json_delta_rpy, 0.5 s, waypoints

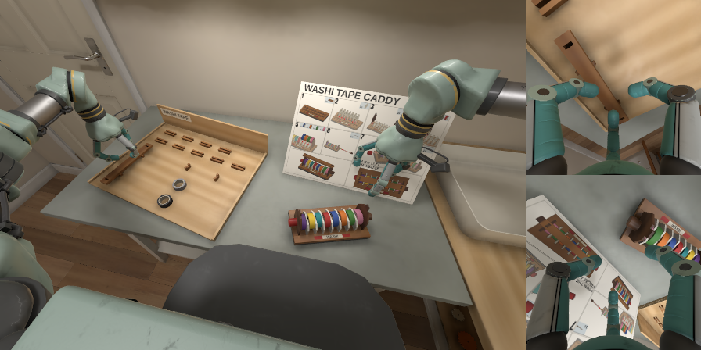R 499 -207 136, -2 6 -100, -27 96 6, 80, tips 0 -28 147, 50 29 147, -50 29 147. L 494 570 67, 0 -10 -99, -19 -98 10, 46, tips 0 31 133, 27 -15 132, -27 -15 133. Base. Head 12 50. Camera 102 17 547, 63 13 -76, 20 -98 0

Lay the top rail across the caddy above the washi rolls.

{"right": {"position": {"x": -0.2, "y": 0.0, "z": 0.1}, "rotation": {"roll": 0.0, "pitch": 0.1, "yaw": 0.0}, "grip": 0.57, "index": {"index_x": -0.3, "index_y": -0.2, "index_z": 0.1}, "middle": {"middle_x": 0.4, "middle_y": -0.3, "middle_z": 0.1}}, "left": {"position": {"x": 5.6, "y": 32.6, "z": -13.0}, "rotation": {"roll": 5.7, "pitch": 0.1, "yaw": -1.4}, "thumb": {"thumb_x": 0.0, "thumb_y": -0.1, "thumb_z": -0.1}, "index": {"index_x": -0.4, "index_y": -0.4, "index_z": -0.3}, "middle": {"middle_x": -0.7, "middle_y": -0.2, "middle_z": -0.4}}, "base": {"forward": 0.2, "left": 0.1, "turn_left": 0.0}}
